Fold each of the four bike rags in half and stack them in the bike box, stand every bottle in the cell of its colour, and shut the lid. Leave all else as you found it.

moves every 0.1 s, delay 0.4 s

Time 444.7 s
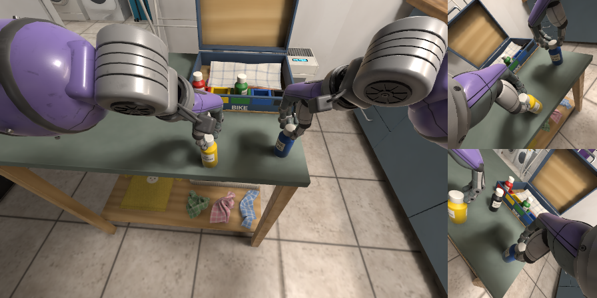C552 R536574327500600500470500596020t515526625i521562626m504562626r487561622e609538267 L492574319500600500455500411021t515472625i521437626m504437626r488436621e405532293 E505552

Ri499491498r500499500
Rt502512497
Rm500496498 Lm500504499
Rt502513497
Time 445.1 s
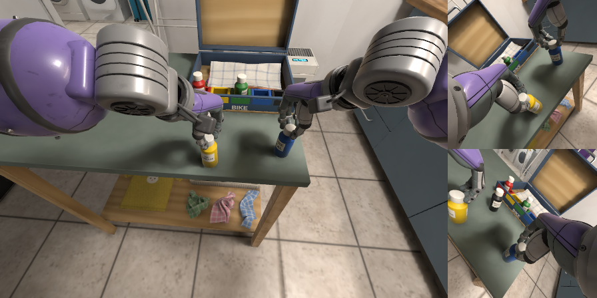C552 R536574327500600500470500596019t515528624i522561626m504562625r487555622e609538267 L492574319500600500455500411019t516471624i521437625m504437626r488442621e405532293 E505552

R500499500i499491497
R500496500t501514497 L500495500
R500492501i499490497 L500489501
R499487502t501514496 L500482502
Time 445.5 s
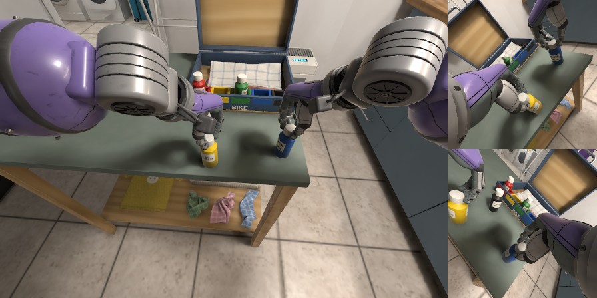C552 R536574327500600500470500596018t515528624i521561626m504561626r487554622e609538267 L492574319500600500455500411019t515471624i521437625m504437625r488442621e405532293 E505552

R499483503 L500477503e501485502
R499481505t502515495i500489496 L501474505t501489497i499506498m501505498e503483503
R499481508t502515496m501495498 L501473507t501487496i499507498e502483502
R498483510 L501474510t501486496i499508498m501506498
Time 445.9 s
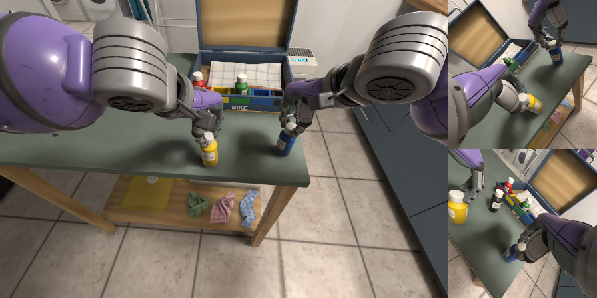C552 R536572327500600500470500596018t515528625i521561626m504561625r487554622e609537268 L492572319500600500455500411019t515471624i521437625m504437625r488442621e405531293 E505552

R497484512 L501475513
R497485514 L502476515m500506498
R498485515 L502477516
R497487516 L502479518
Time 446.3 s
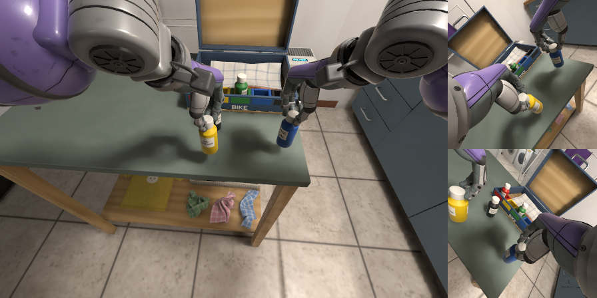C552 R536565329500600500470500596018t515528624i521560626m504561625r487554622e608534270 L492561321500600500455500411018t515470624i521437625m504437625r488442621e406525294 E505552

R497490516 L502483519
R497491517 L502488522
R496493519 L502492525
R496496519 L502496526
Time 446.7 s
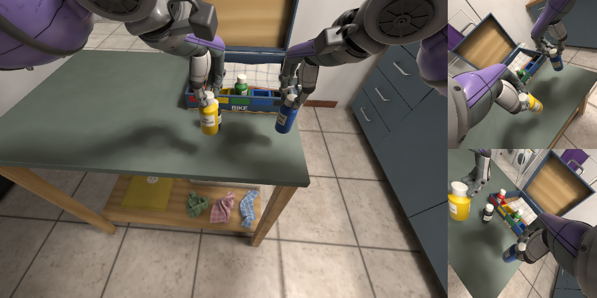C552 R535558335500600500470500596018t515528624i522560626m505561625r487554622e605532274 L493551327500600500455500411018t515470624i521437625m504437626r488442621e409520296 E505552

R496498520e491495509 L502499527
R496498520 L503500528e509500505
R497498520 L503500528e510498505
R496498520 L503499528e511497505
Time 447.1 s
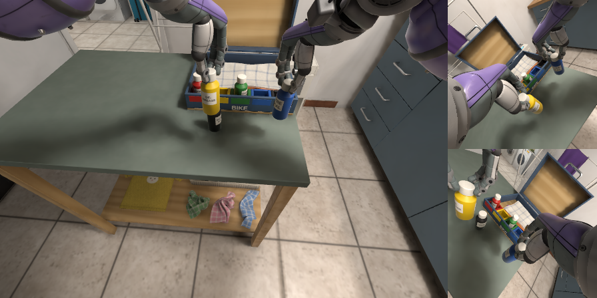C552 R533555342500600500470500596018t515528624i522560626m505561625r487554622e600530279 L494545337500600499455499411018t515470624i521437625m504437626r488442621e412518298 E505552

R496500520 L503501528
R496499520 L503501527
R496499520 L503503527
R496499520 L502505526
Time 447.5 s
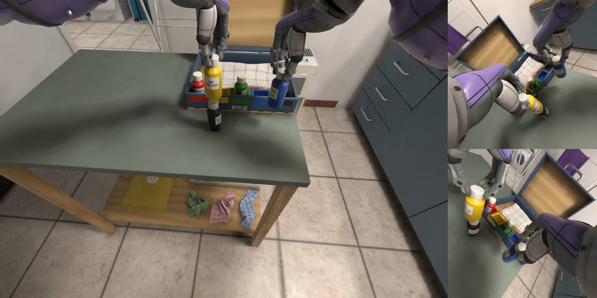C552 R532553351500600500470500596018t515528624i522560626m505561625r487554622e596528283 L495545349500600499455499411018t515470624i521437625m504437626r488442621e417518300 E505552

R496501520 L503508525
R496502520 L503512524
R497503519 L502515522
R497504518 L501516518
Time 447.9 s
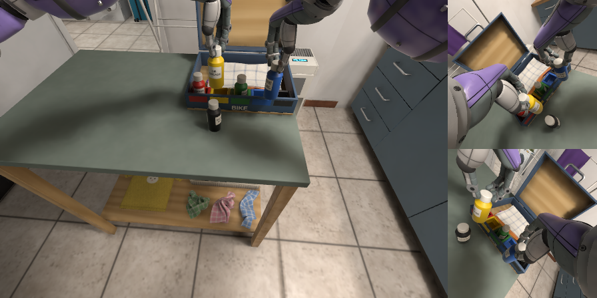C552 R530553360500600500470500596018t515528624i522560626m505561625r487554622e590527287 L496546361500600499455499411018t515470624i521437625m504437626r488442621e423519303 E505552

R497504515t503516496 L501514513
R498505509 L501513507
R499505504 L501510503
R500503501 L500505500
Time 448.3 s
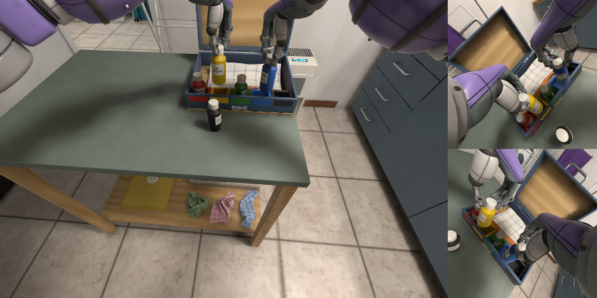C552 R528554369500600500470500596018t515528624i522560626m505561625r487554622e583527291 L497551371500600499455499411018t515470624i521437625m504437626r488442621e429521305 E505552

hold
hold
hold
R500506499 L501507499
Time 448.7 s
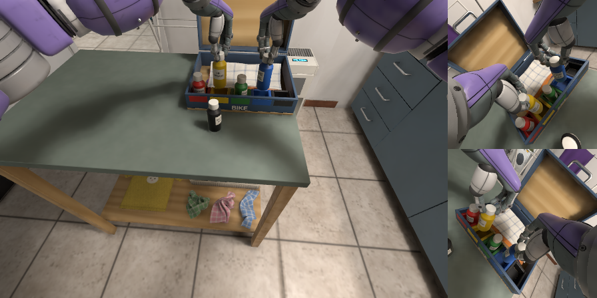C552 R528557373500600500470500596018t516528624i522561626m505561625r487554622e580528293 L498556375500600500455500411018t515470624i521437625m504437626r488442621e431524306 E505552

R500513498 L502513499
R500513498 L501513499
R500509499 L500509500e497501499
R500507500 L500507500
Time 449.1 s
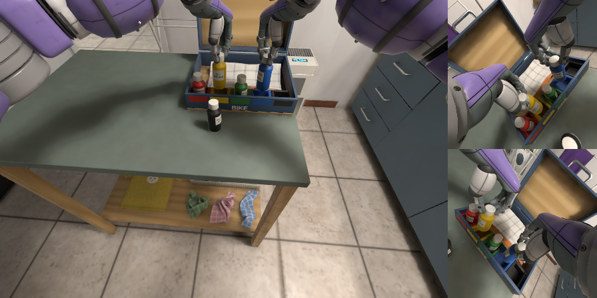C552 R527557373500600500470500596018t516528624i522561626m505561625r487554622e580528293 L498557375500600500455500411018t515470624i521437625m504437626r488442621e431524306 E505552

R500508500 L500507500
R500507500 L500507500
R500508500 L499508500
R500508500 L500508500
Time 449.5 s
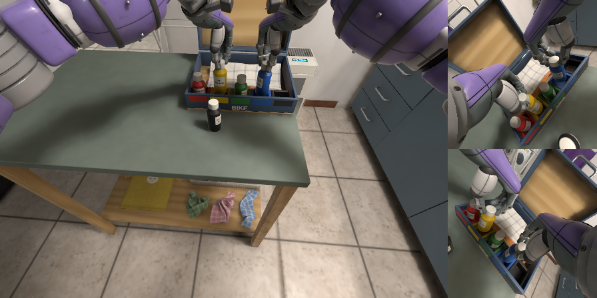C552 R527561373500600500471500596018t516528624i522561626m505561625r487554622e581531292 L498562375500600500455500411018t515470624i521437625m504437626r488442621e430526306 E505552

R500510500 L500510500
R500510500 L500510500
R500510500 L500510500
R500507500e501499500 L500507500
